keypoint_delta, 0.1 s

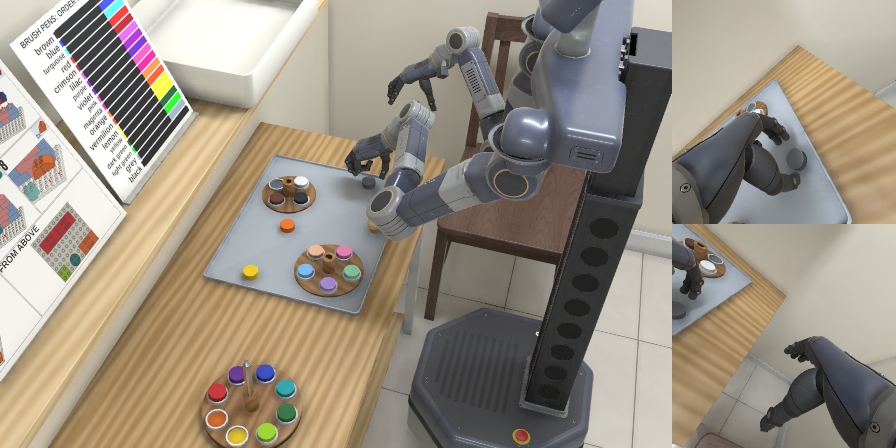R 211 1239 1747, 0 100 0, -95 0 31, 96, tips 15 -12 123, 21 106 124, 4 106 125, -13 107 122, -28 104 102. L 90 1307 1539, 0 100 0, 95 0 -31, 53, tips 15 -13 125, 24 -80 126, 6 -81 125, -10 -40 66, -21 -39 59. Base. Camera 1357, 0 70 72, 100 0 0

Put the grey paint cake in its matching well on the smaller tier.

R500500500 L499504500497501503506501500t500500500i500500500m500500500r500500500l500500500 B500500500
